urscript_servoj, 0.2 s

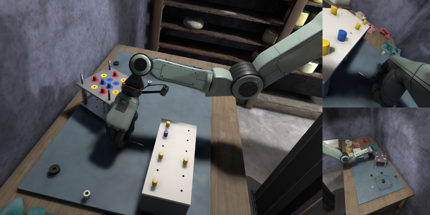R joints -7 34 64 34 -83 -67, 687 199 908, 0 0 -100, 26 97 0, 0, tips 22 41 128, 25 67 130, 8 53 83, -13 49 74. Torso joints 732. Base. Camera 547 664 1493, 5 -75 -66, -98 -17 12
servoj([-0.1261, 0.5856, 1.1184, 0.5971, -1.4534, -1.1779])
rq_move(255)
set_thumb([0.022, 0.041, 0.128])
set_index([0.025, 0.067, 0.130])
set_middle([0.008, 0.053, 0.083])
set_ring([-0.013, 0.049, 0.074])
set_torso([0.732])
set_base([0.000, 0.000, 0.0000])

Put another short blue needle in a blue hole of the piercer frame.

servoj([-0.1260, 0.5889, 1.1660, 0.5948, -1.4961, -1.1488])
set_thumb([0.023, 0.045, 0.127])
set_index([0.025, 0.063, 0.129])
set_middle([0.008, 0.053, 0.079])
set_ring([-0.013, 0.050, 0.071])
set_base([0.000, 0.000, 0.0001])
